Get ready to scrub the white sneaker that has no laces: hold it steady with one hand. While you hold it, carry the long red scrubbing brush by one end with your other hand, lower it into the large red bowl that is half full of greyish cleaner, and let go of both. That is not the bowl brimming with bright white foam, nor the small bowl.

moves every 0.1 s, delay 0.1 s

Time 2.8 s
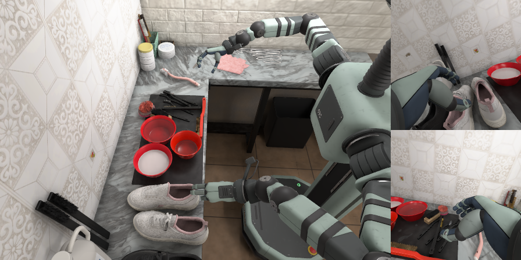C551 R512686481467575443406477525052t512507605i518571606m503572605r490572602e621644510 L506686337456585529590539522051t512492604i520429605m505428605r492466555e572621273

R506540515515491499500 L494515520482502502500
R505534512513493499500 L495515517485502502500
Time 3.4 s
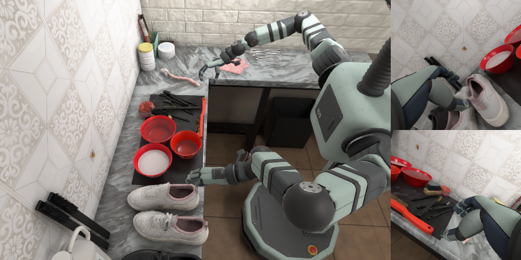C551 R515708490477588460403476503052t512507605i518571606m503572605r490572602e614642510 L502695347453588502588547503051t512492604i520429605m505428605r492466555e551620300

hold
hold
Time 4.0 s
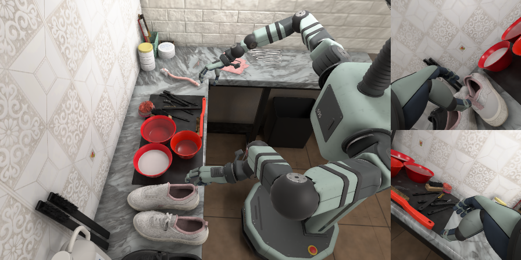C551 R515711490477589461403476502052t512507605i518571606m503572605r490572602e613642510 L501697348452588499588548502051t512492604i520429605m505428605r492466555e549621302

L502499499
hold
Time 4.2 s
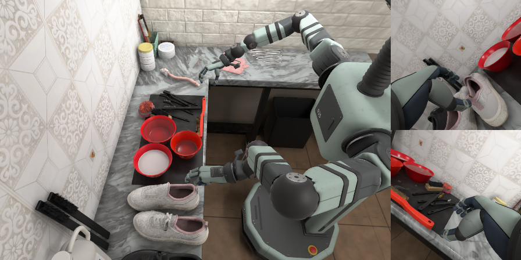C551 R515711490477589461403476502052t512507605i518571606m503572605r490572602e613642510 L501697348453588499588547502051t512492604i520429605m505428605r492466555e549621302

hold
R501499498i500501500 L501500499t500499500
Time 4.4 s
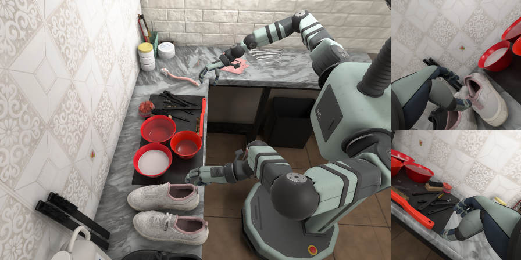C551 R515711490477589461403476502052t512507605i518571606m503572605r490572602e613642510 L501697348452588499588548502051t512492604i520429605m505428605r492466555e550621301

R499504490t500503500i500497500m500496500r500496500 L499505497t500495500i500503500m500504500
R497510481t500505500i500496500m500495500r500495500 L497511494t500494500i500504500m500505500
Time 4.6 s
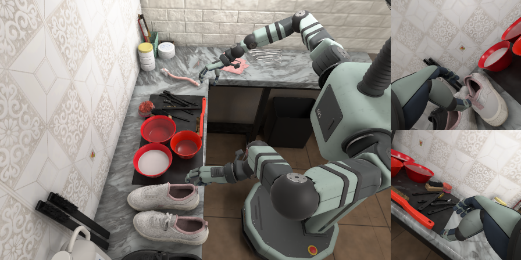C551 R515711490477589461403476502052t512507605i518572606m503572605r490572602e612642510 L501697348452588499588548502051t512492604i520429605m505428605r492466555e550621301

R494516473m500495500r500495500 L497517494500499500500i500505500
R493519469t500504500i500496500m500495500r500495500 L498520496t500496500i500505500m500505500
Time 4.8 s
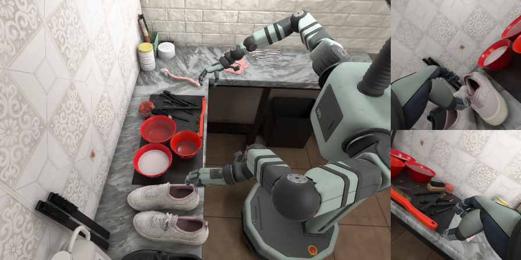C551 R514714485477589461403476502046t512510605i518569606m503568605r490568602e608641509 L500700346452588499588548502044t512488604i520432605m505432605r492466555e550622301

R494523472t500504500i500495500m500495500r500495500 L499521498t500496500i500505500m500505500
R495524477t500504500i500495500m500495500r500495500 L501518499t500496500i500505500
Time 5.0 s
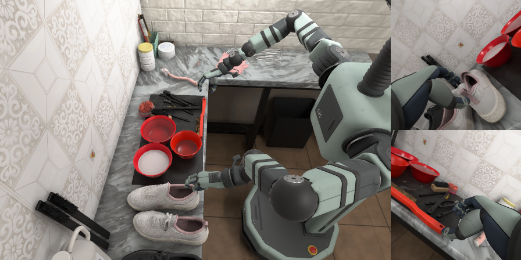C551 R512719478478589461403476502041t512512605i518567606m503565605r490565602e602641508 L500705346453588498588547503039t512486604i520435605m505434605r492466555e548622303

R496523483t500504500i500494500m500495500r500495500e477509493 L502515499t500496500i500505500m500504500e498502507
R497520488t500504500i500494500m500495500r500495500 L502513499t500496500i500505500m500504500e495505508
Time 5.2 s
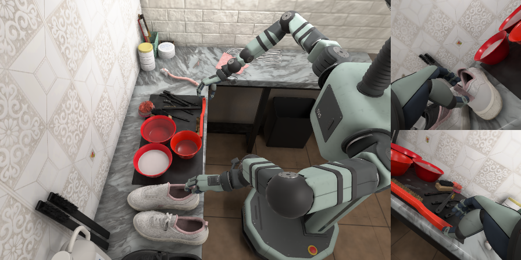C551 R511724474478589461403476502036t513515605i518563606m503562605r490562602e597642506 L500709346453588498588547503034t512484604i520438605m505437605r492466555e548623304

R499515493t500504500i500493500m500495500r500495500 L501509499t500496500i500506500m500504500
R500510497t500505500i500493500m500495500r500495500 L501506500t500496500i500506500m500504500
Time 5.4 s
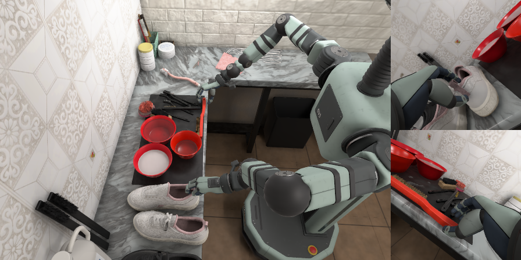C551 R510728472478589461403476502030t513517605i518559606m503559605r490559602e594644505 L500712346453588498588547503028t512481604i520441606m505440605r492466555e547624306

R500505498t500505500i500493500m500495500r500495500 L501503500t500496500i500506500m500504500
Rt500504500i500493500m500495500r500495500 Lt500496500i500506500m500504500
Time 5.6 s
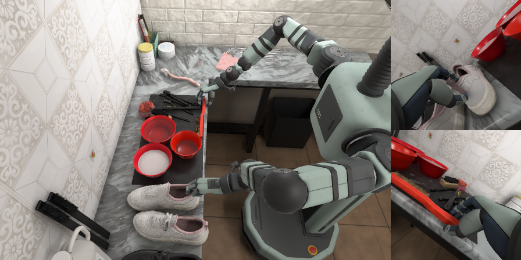C551 R510730472477589461403476502023t513520605i518555606m504556605r490556602e593645505 L500713346452588498588548503023t513479604i520445606m505442605r492466555e546624307

Rt499504500i500493500m500495500r500495500 Lt500496500i500506500m500505500
Rt499502500i500496499m500495500r500495500 Lt500496500i500506500m500505500
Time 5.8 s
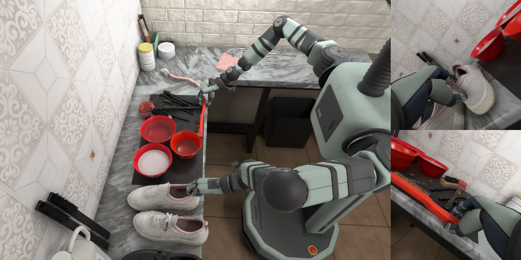C551 R510730472477589461403476502017t514522605i518551606m504553605r490553602e593645505 L500713346452588499588548503018t513477605i520448606m505444605r492466555e546624307

Rt499499500i500499499m500494500r500494500 Lt500495500i500506500m500505500
R502502500m500494500r500494500 Lt500501500i500501500m500505500
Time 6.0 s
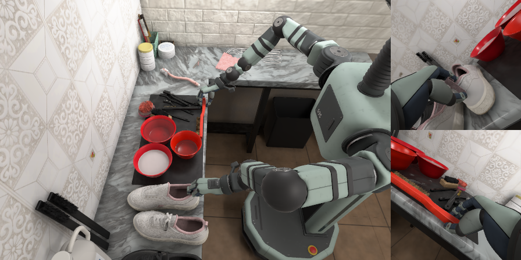C551 R510730472477589461403476502016t514522605i518550606m504550606r490552603e593645505 L500713346452588499588548503015t513476605i520451606m505446605r492466555e546624307

Rt499503499i500498499m500499499r500493499 Li500500499m500506500
R503502500t500515497i500492498m500498498r500493499 Lm500506500
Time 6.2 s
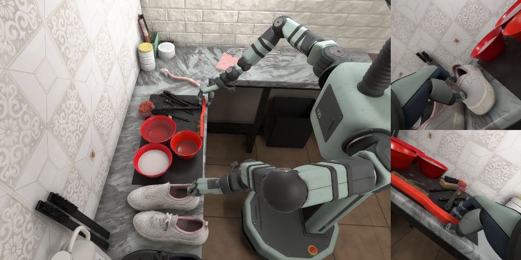C551 R509730472476589461403475502016t513520605i518550605m503547606r490550603e593645505 L500713346453588499588547503014t512477605i520451606m505448606r492466555e546624307

R503500500t502526491i499486495m500495497r500494499 Lt500498499i500502499m500502499
R504493501t504535484i499480491m500490495r500496500 Lt501492498i499505499m500503498
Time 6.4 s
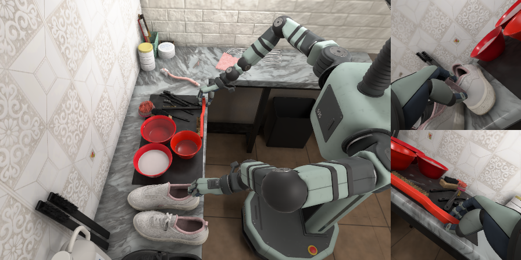C551 R510730472477589461403475502014t513523605i518549605m503548605r489548603e593645505 L500713346453588499588547503014t512477605i520451605m506450607r492466555e546624307

R505483502t504535483i498480490r501493497 Lt501487496i499507498m499506496r500500497
R504471501t503531486i500480491 Lt502484495i498508497m499508496
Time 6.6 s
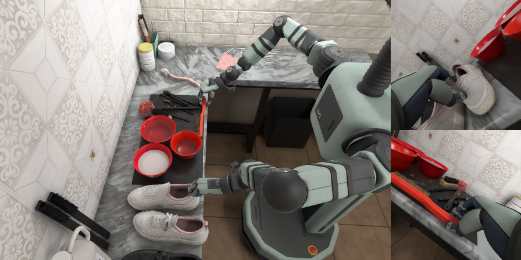C551 R510728472477589461403476502011t513524604i516549605m502548605r489546603e596643506 L499713346453588498588547502011t512475604i520453605m506450606r492466555e546624307

R503463501t501525491i500483493m502493497r501496498 Lt502485496
R500455499t501525490r500498499 Lt501490498i499505499m500505498r500500498
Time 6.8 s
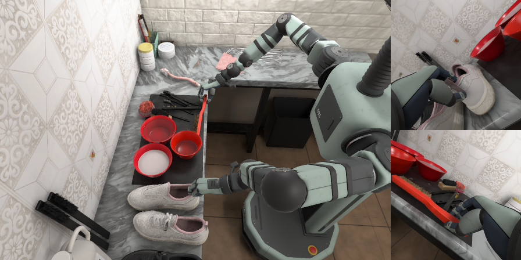C551 R511721472477589461403476502011t514524604i517549605m502547605r490545602e601641508 L500713346453588499588547503010t512474604i519454605m505450605r492466553e546624307

R497451495 Li500504499r500500498
R490452488501499501500t501527489i501482493 Lr500500498
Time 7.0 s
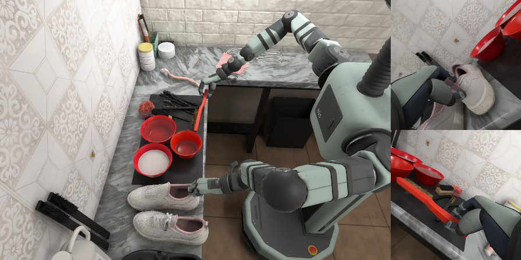C551 R510711472477589461403476502012t515524605i516549605m504547605r489544602e605639509 L500713346453588499588547503010t512474604i520453605m506450605r492466552e547624307

R483456482501498502500t500526490i501483493m500494497 Lr500500498
R476464475502496502500
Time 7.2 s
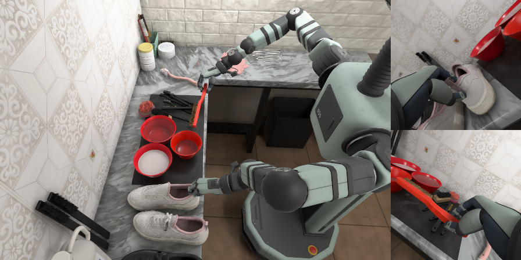C551 R507702469476589462403475501012t515524605i517549606m504547605r489545602e604636508 L500713346453588499588547503010t512474604i520453605m506450605r492466551e547624307

R471470470503495503500 Lt502490497i499505498r500499498
R469477467503494504500
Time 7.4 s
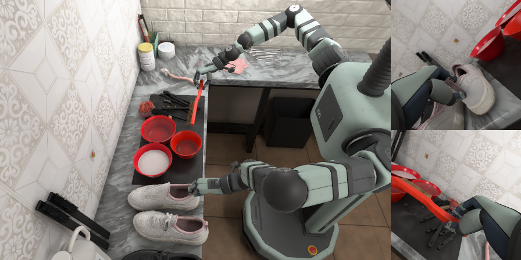C551 R502695464476590462404473497012t515524605i517549606m504547605r489545602e597631506 L500713346453588499588547503010t512475604i520453605m506450605r492466550e547624307

R467481466503493505500
R466486465503493505500 Lr500499498
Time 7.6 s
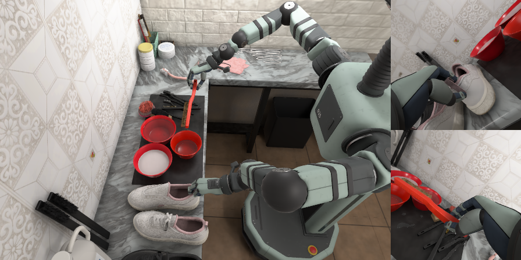C551 R494690457475590463405471492012t514524605i517549606m504547605r489545602e589628502 L500713346453588499588547503010t512475604i520454605m506450605r492465548e547624307

R465489464504493505500e460494475
R465492464504493505500
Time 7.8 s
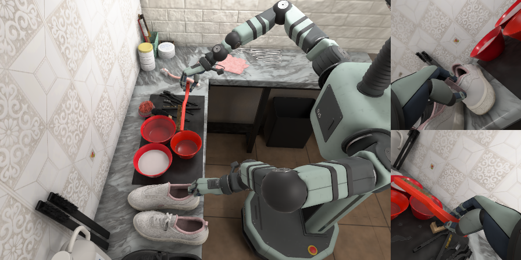C551 R486688450474590464406468486012t514524605i517549606m504547605r489545602e580626497 L500713346453588498588547503010t512475604i520454605m506450605r492464547e547624307

R465494464504493505500
R466496465503493505500t499526490m500495498
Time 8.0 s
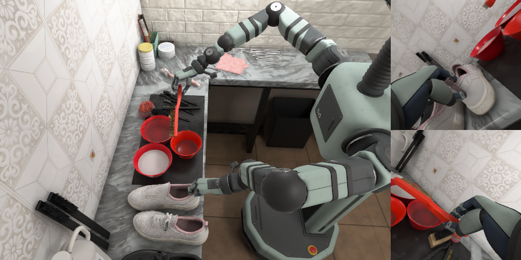C551 R478686442473590466409465480012t514524605i517549606m504547605r489545602e572626490 L500713346453588499588547503010t512475604i520454605m506450605r492464547e547624307

R468497467503494505500t499527489i500482492m500494498
R471499470503495504500t500530487i500480491m500493497
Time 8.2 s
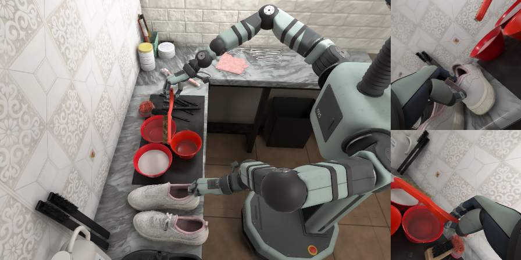C551 R471686435472590466411462474012t514524605i517549606m503547605r489545602e565626483 L500713346453588499588547503010t512475604i520454605m506450605r492464547e547624307

R474500473502496503500t501533484i500478489m501492496r501497499 Lt502488497i499505498m499506497
R478502477502497503500t502534484i501477489m501491496 Lt501490498i499505499m499505498
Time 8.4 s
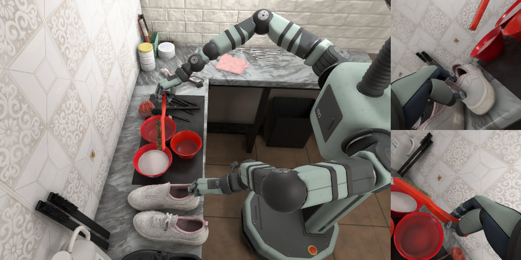C551 R464686429471590467413461470011t513524604i515549606m503547605r489545602e560628477 L500713346453588499588547503010t513475604i520454605m506450605r492464547e547624307

R482502481502498503500 Lt502488497m499506497
R486502485501498502500i499478489r501496498 Lt502487496i498506498
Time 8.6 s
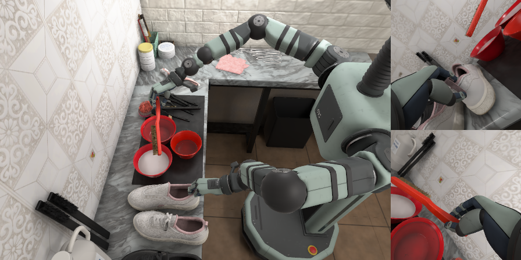C551 R459687424470590468415460467011t513524605i517548606m504547605r490546603e556629471 L500713346453588499588547503010t512475604i520453605m505450605r492464547e547624307

R489502489t501532485i499480490m500492496 Lt502485496i498507497m499507497
R495501494t500526490i499484493m500495498r500497499
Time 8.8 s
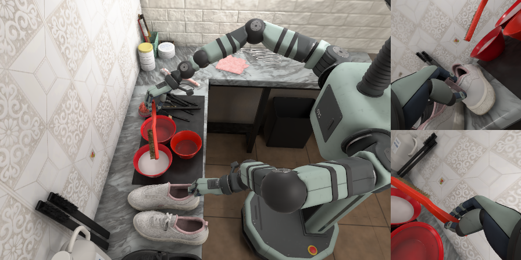C551 R456687421469590468415459466011t513524605i517548606m504547605r490546603e554631468 L500713346453588499588547503010t512475604i520454605m505450605r492464547e547624307

Rr500498499
R501498500
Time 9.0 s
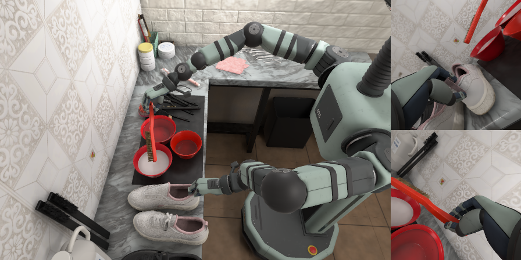C551 R455688420469590468415459466012t513524605i516548606m503547605r490546603e554631467 L500713346453588499588547503009t512474604i519454605m505450605r492464547e547624307

Ri502483493
R502501499 Lt502490498i500504499m500505498r500499500
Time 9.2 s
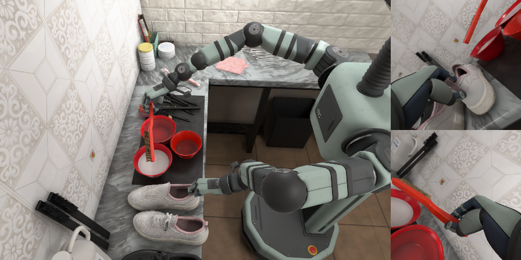C551 R455687420469590468415459466012t513524605i515548605m503547605r490546602e554631467 L500713346453588499588547503009t512474604i519454605m505450606r492464547e547624307

R503508499503500501500 Lt502490497m500506497
R504516498505500501500i494489495 Lt502488496i499506498
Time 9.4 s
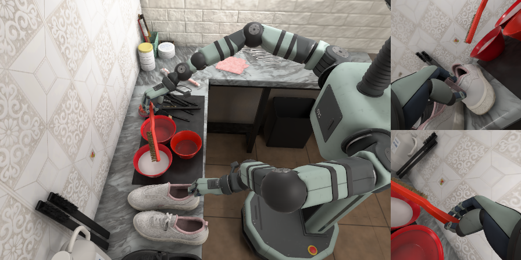C551 R455688420469590469416459466012t512522605i523545605m503547605r489548603e554632467 L500713346453588499588547503010t512474605i520454605m505450606r492464547e547624307

R505522496507500501500t503529489i493492496r500494498 Lt502489497i499506498
R505525495507500501500 Lt502490497i499505498m500505498
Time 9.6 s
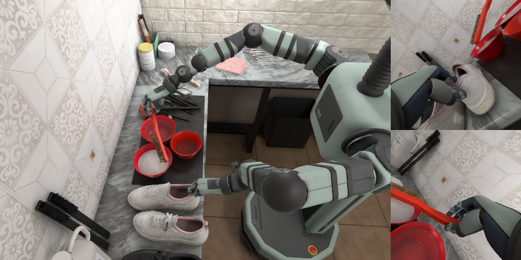C551 R456692420468591473416460464012t511522605i520546605m503547605r489549603e553633466 L500713346453588499588547503010t512474604i520454605m505450605r492463547e547624307

R504522494505500501500t504527489i498487494
R503518495t503526490i500484493e496514494
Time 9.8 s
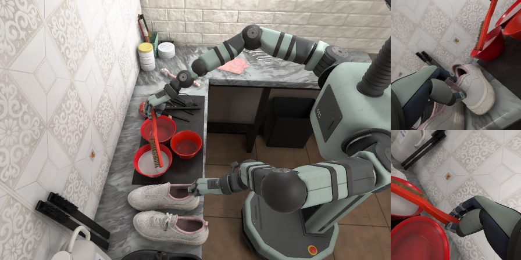C551 R457698419468592477416461462012t512524605i517549606m503548606r489547603e552635464 L500713346453588499588547503010t512475604i520454605m506450605r492463547e547624307

R502513496501500500500e497513495
R502509498
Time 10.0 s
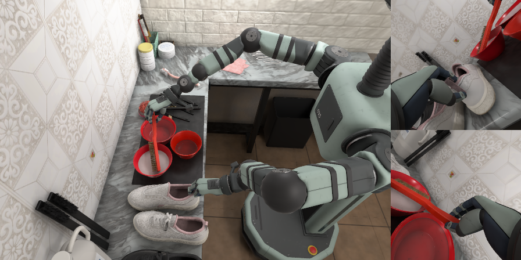C551 R457702418468592478416461461012t513524605i520548606m503548606r489547603e552637464 L500713346453588499588547503010t512475604i520454605m506450606r492463547e547624307

R502504498t501528489m500494497
Rt502532486i494483492m500493497r501496498 Lt502488497i499506498m499506497
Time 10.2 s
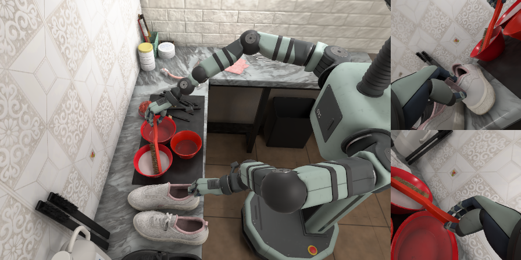C551 R457703418468592479416462461012t514523605i523547605m503547605r489546603e552638463 L500713346453588499588547503010t512474604i520454605m506450606r492463547e547624307

Rt502535484i493481491r501495498 Lt501490498i499505499m499505498
Rt502533485i496481491
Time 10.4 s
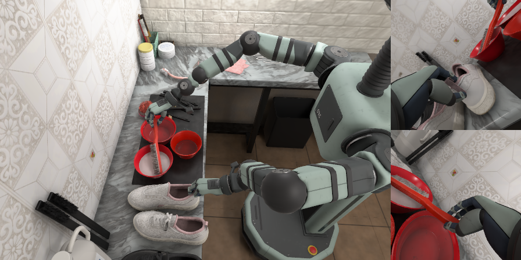C551 R457704417468592479416462461012t514523605i518548605m503547605r489546602e552638463 L500713346453588499588547503010t512474604i520454605m506450605r492463547e547624307

Rt501526490i500483492m501495497r501498499 Lt502489497i498505498
R501499500r501497499 Lt502487496i498507497m499506497
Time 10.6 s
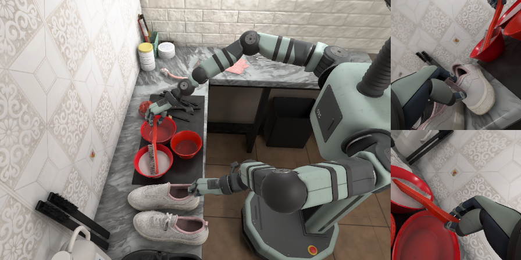C551 R457704417468592479416462461011t514524605i518549606m503547605r489546602e552638463 L500713346453588499588547503010t512475605i520453606m505450606r492463547e547624307

Lt502486496
R502498500i498484493 Lt502488496i499506498
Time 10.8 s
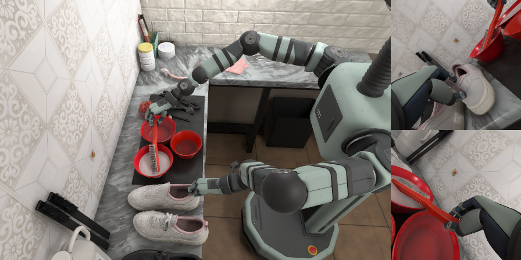C551 R457704417468592479416462461012t514523605i519548605m503547605r490546603e552638463 L500713346453588499588547503009t512474604i519454605m505450606r492463547e547624307

Lt502490497i499505498
Lt502488496m500506497
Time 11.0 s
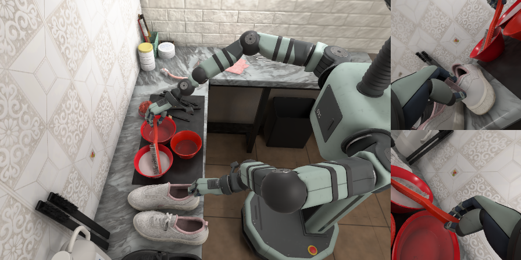C551 R457703417468592479416462461012t514523605i521548605m503547605r490546603e552638464 L500713346453588499588547503010t512474604i519454605m505450606r492463547e547624307

Lt502489497
Lt502490498i500504499m500505498
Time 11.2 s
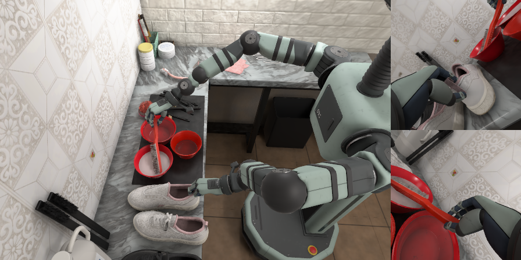C551 R457703417468592479416462461012t514523605i522547605m503547605r490546603e552638464 L500713346453588499588547503009t512474604i519454605m505450605r492463547e547624307

Rt501514496i497492497m500498499r500498499
Rt500501500i499500500m500499500r500499500
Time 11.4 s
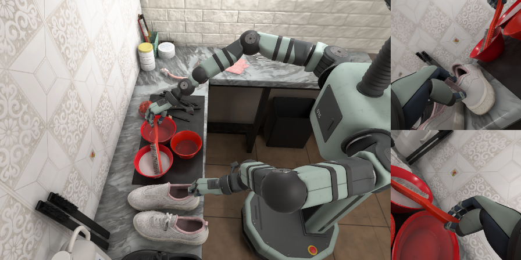C551 R457703417468592479416462461012t514523605i522547605m503547605r490546603e552638464 L500713346453588499588547503010t512475604i520454605m505450606r492463547e547624307

Rt500499500i500501500m500501500r500501500
Ri501501500
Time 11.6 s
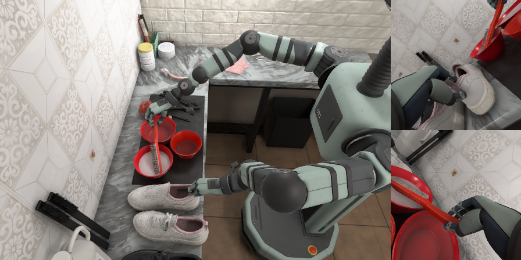C551 R457703417468592479416462461015t514521605i521548606m503548605r490547603e552638464 L500713346453588499588547503010t512475605i520453605m505450606r492463547e547624307

Ri501501500m500502500r500502500 Lt502489497i499506498
Rt500500499i501501500r500502500 Lt502488496m499506497
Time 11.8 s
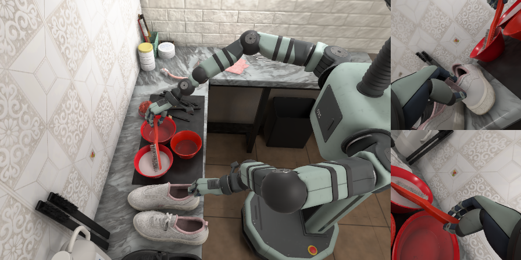C551 R457703417468592479416462461016t514520605i522549606m503548605r490547603e552638464 L500713346453588499588547503010t512475605i520453605m505450606r492463547e547624307

Rt500496499i501505499m500505500r500505500 Lt502490497m500505498
Rt499494499i499511499m500509500r500510499
